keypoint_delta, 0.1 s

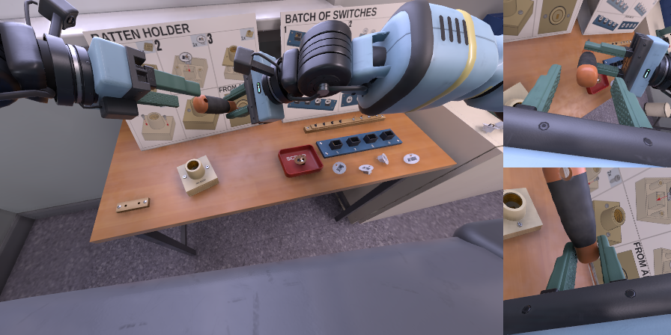R -47 251 325, -71 61 34, -17 -62 77, 26. L -124 184 270, 63 56 54, 77 -55 -32, 62. Camera 427, 0 84 54, 100 0 0

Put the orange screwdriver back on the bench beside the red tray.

R504503499516506512517538469 L462476487501498498502499499
